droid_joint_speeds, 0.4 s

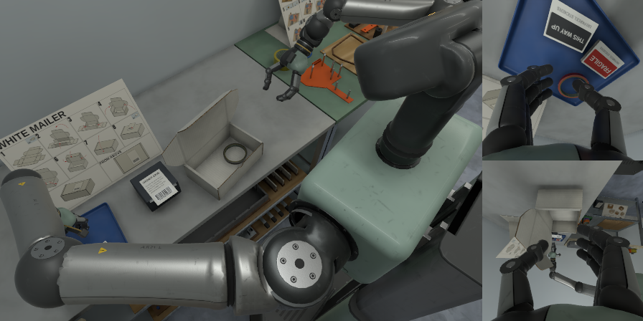R joints 96 77 -100 109 -53 34 -53, 488 -260 221, 8 71 -69, -99 -3 -14, 46, tips 0 -33 145, 23 31 147, 0 31 146, -23 31 147. L joints 100 48 -125 65 -63 13 40, 624 488 92, 9 5 -99, -36 93 1, 31, tips 0 25 145, 23 -24 146, 0 -23 147, -23 -24 146. Torso joints 772. Base. Camera 37 375 961, 39 -40 -83, -73 -68 -2

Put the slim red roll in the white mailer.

[0.00, 0.00, 0.00, 0.01, 0.00, 0.00, 0.00, 0.64, 0.000, 0.000, 0.000, 0.000, 0.000, 0.000, 0.000, 0.000, 0.000, 0.000, 0.000, 0.000, -0.25, -0.38, -0.32, -1.14, 0.13, 0.70, -0.31, 0.76, 0.000, 0.000, 0.000, 0.000, 0.000, 0.000, 0.000, 0.000, 0.000, 0.000, 0.000, 0.000, 0.000, 0.000, 0.000, 0.000]
